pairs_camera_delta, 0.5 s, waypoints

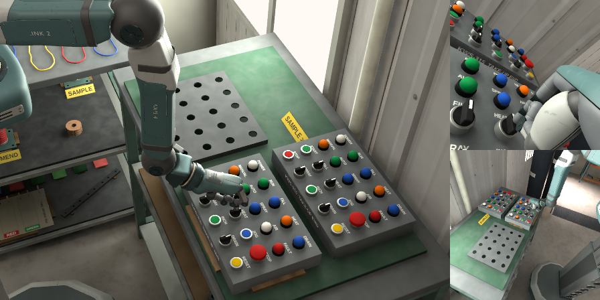R 24 134 1505, 28 68 68, 96 -13 -26, 0, tips 21 44 80, 17 48 125, 6 44 74. Camera 1276, 2 -69 -72

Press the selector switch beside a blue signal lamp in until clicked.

position x=-2 y=+4 z=+4 rotation rx=+0.1 ry=-0.1 rz=-0.1 thumb thumb_x=+1 thumb_y=+2 thumb_z=+1 index index_x=+0 index_y=-1 index_z=+0 middle middle_x=+0 middle_y=+0 middle_z=+1
